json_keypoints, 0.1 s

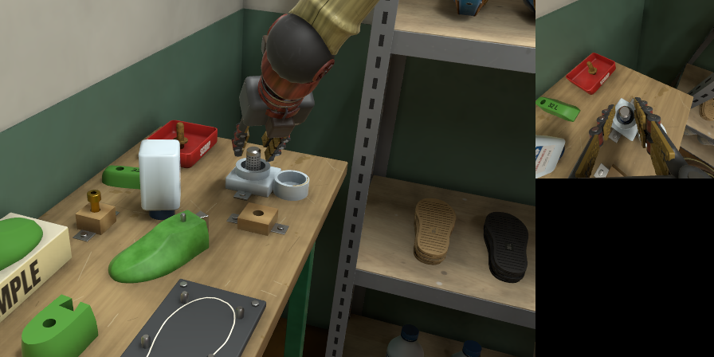R 569 -358 74, 13 -64 -76, -98 -20 0, 38. Camera 633 477 465, -9 -88 -47, -100 7 6
{"arm": {"points": [554.0, -281.8, 165.5, 597.9, -352.7, 74.4, 541.0, -364.0, 74.4]}}

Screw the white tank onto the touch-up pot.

{"arm": {"points": [554.0, -282.5, 188.2, 597.7, -352.9, 96.8, 540.9, -364.3, 96.7]}}
